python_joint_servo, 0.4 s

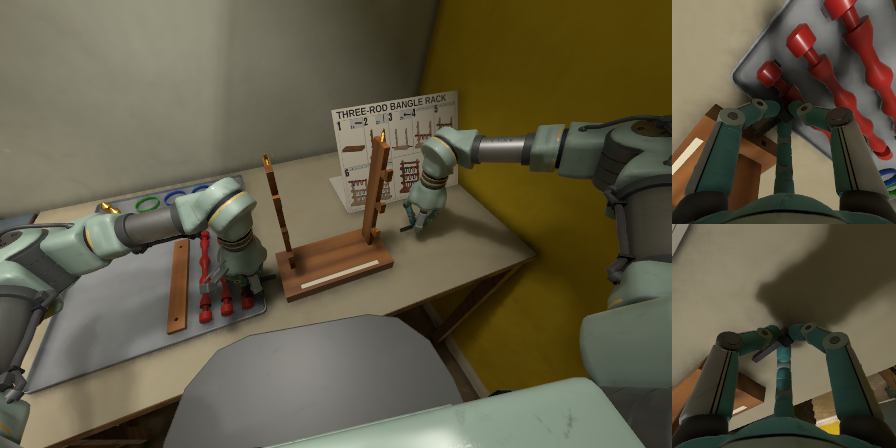R joints 99 49 -118 93 -109 82 -12, 520 -326 33, 0 -1 -100, -86 -50 0, 12, tips 0 -14 146, 13 7 146, -12 7 146. L joints 74 32 -82 118 -147 126 127, 410 133 40, -1 9 -100, 6 99 9, 13, tips 0 15 146, 12 -7 145, -12 -7 146. Torso joints 297. Base. Head -10 48. Camera 103 -15 550, 66 -12 -75, -17 -98 0
right.servo_j([1.731, 0.848, -2.060, 1.619, -1.900, 1.424, -0.202])
right.gripper.move(0.012)
right.move_thumb(0.000, -0.014, 0.146)
right.move_index(0.013, 0.007, 0.146)
right.move_middle(-0.012, 0.007, 0.146)
left.servo_j([1.288, 0.562, -1.430, 2.065, -2.559, 2.194, 2.215])
left.gripper.move(0.013)
left.move_thumb(0.000, 0.015, 0.146)
left.move_index(0.012, -0.007, 0.145)
left.move_middle(-0.012, -0.007, 0.146)
torso.move(0.297)
base.move(0.000, 0.000, 0.000)
head.move(-0.175, 0.838)

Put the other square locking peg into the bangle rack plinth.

right.servo_j([1.732, 0.849, -2.060, 1.620, -1.900, 1.424, -0.202])
right.gripper.move(0.000)
right.move_thumb(0.000, -0.005, 0.142)
right.move_index(0.000, 0.002, 0.139)
right.move_middle(0.003, -0.001, 0.137)
left.servo_j([1.278, 0.510, -1.439, 2.035, -2.573, 2.190, 2.231])
left.gripper.move(0.000)
left.move_thumb(-0.001, 0.005, 0.141)
left.move_index(0.002, -0.001, 0.140)
left.move_middle(0.001, 0.002, 0.138)
